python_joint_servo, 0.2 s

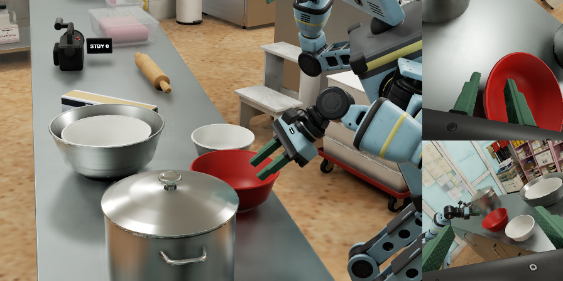R joints 83 40 3 132 -77 72 27, 386 -168 372, 35 94 -7, 88 -35 -32, 110. L joints 132 114 -84 137 -107 68 61, 388 504 144, 71 14 -69, 45 -84 30, 33. Torso joints 387. Camera 279 1851 797, 14 -90 -40, -99 -16 1
right.servo_j([1.452, 0.703, 0.059, 2.296, -1.348, 1.263, 0.476])
right.gripper.move(0.110)
left.servo_j([2.302, 1.996, -1.470, 2.393, -1.862, 1.184, 1.062])
left.gripper.move(0.033)
torso.move(0.387)

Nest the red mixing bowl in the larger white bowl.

right.servo_j([1.444, 0.703, 0.062, 2.298, -1.348, 1.262, 0.473])
left.servo_j([2.295, 2.006, -1.504, 2.404, -1.891, 1.159, 1.073])
torso.move(0.389)
